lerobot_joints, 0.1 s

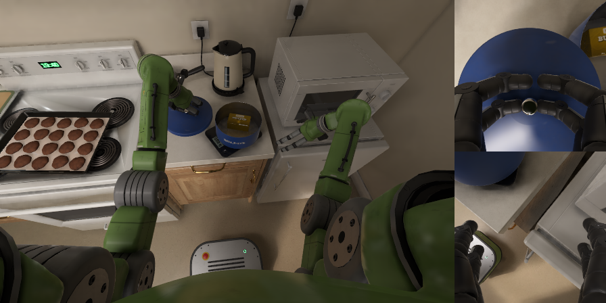R joints 31 -29 94 41 67 -115 62, 513 -318 83, 39 32 -87, 64 -76 1, 126, tips 19 -74 147, 18 74 147, -18 74 147, -18 -74 147. L joints -8 4 73 41 48 -119 112, 634 87 153, 35 -19 -92, -47 -88 0, 4, tips 18 15 128, 18 -6 126, -18 -16 129, -18 15 129. Torso joints 766. Camera 101 -8 687, 51 -5 -86, -10 -99 0
{"right_j1.pos": 30.9, "right_j2.pos": -29.2, "right_j3.pos": 93.6, "right_j4.pos": 41.1, "right_j5.pos": 66.5, "right_j6.pos": -115.1, "right_j7.pos": 61.9, "right_grip.pos": 100, "right_thumb_x.pos": 18.8, "right_thumb_y.pos": -74.0, "right_thumb_z.pos": 146.5, "right_index_x.pos": 18.4, "right_index_y.pos": 74.3, "right_index_z.pos": 146.5, "right_middle_x.pos": -18.4, "right_middle_y.pos": 73.8, "right_middle_z.pos": 146.8, "right_ring_x.pos": -18.4, "right_ring_y.pos": -74.0, "right_ring_z.pos": 146.7, "left_j1.pos": -7.7, "left_j2.pos": 3.6, "left_j3.pos": 73.5, "left_j4.pos": 41.4, "left_j5.pos": 48.3, "left_j6.pos": -118.5, "left_j7.pos": 111.9, "left_grip.pos": 3, "left_thumb_x.pos": 18.2, "left_thumb_y.pos": 14.8, "left_thumb_z.pos": 127.5, "left_index_x.pos": 18.4, "left_index_y.pos": -5.5, "left_index_z.pos": 125.6, "left_middle_x.pos": -18.4, "left_middle_y.pos": -15.5, "left_middle_z.pos": 129.4, "left_ring_x.pos": -18.4, "left_ring_y.pos": 15.0, "left_ring_z.pos": 129.4, "t1.pos": 765.8}

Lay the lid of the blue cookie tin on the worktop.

{"right_j1.pos": 30.9, "right_j2.pos": -29.2, "right_j3.pos": 93.5, "right_j4.pos": 41.1, "right_j5.pos": 66.5, "right_j6.pos": -115.0, "right_j7.pos": 61.9, "right_grip.pos": 100, "right_thumb_x.pos": 18.7, "right_thumb_y.pos": -74.6, "right_thumb_z.pos": 147.1, "right_index_x.pos": 18.4, "right_index_y.pos": 73.7, "right_index_z.pos": 146.7, "right_middle_x.pos": -18.4, "right_middle_y.pos": 73.6, "right_middle_z.pos": 146.9, "right_ring_x.pos": -18.4, "right_ring_y.pos": -74.3, "right_ring_z.pos": 146.6, "left_j1.pos": -4.6, "left_j2.pos": 0.7, "left_j3.pos": 70.5, "left_j4.pos": 43.6, "left_j5.pos": 44.6, "left_j6.pos": -113.1, "left_j7.pos": 109.6, "left_grip.pos": 5, "left_thumb_x.pos": 18.2, "left_thumb_y.pos": 15.8, "left_thumb_z.pos": 127.5, "left_index_x.pos": 18.4, "left_index_y.pos": -6.2, "left_index_z.pos": 126.0, "left_middle_x.pos": -18.4, "left_middle_y.pos": -6.5, "left_middle_z.pos": 124.9, "left_ring_x.pos": -18.4, "left_ring_y.pos": 6.0, "left_ring_z.pos": 125.4, "t1.pos": 765.9}
